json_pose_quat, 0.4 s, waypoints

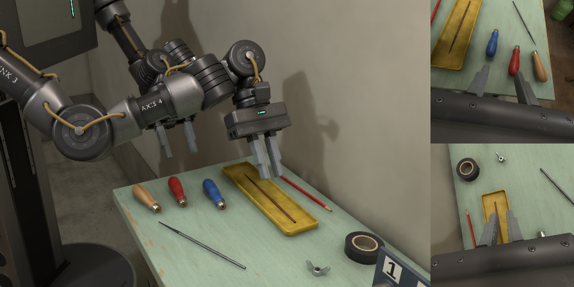R 694 -175 86, 40 -42 -81, -73 -68 0, 17. L 489 -108 64, 50 -57 -65, -75 -66 0, 46. Camera 815 -855 474, -29 85 -43, 95 31 0
{"right": {"position": [0.694, -0.175, 0.086], "rotation": [0.121, 0.874, -0.379, 0.280], "gripper": 0.017}, "left": {"position": [0.489, -0.108, 0.064], "rotation": [0.169, 0.828, -0.375, 0.381], "gripper": 0.046}}

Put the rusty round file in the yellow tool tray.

{"done": true}
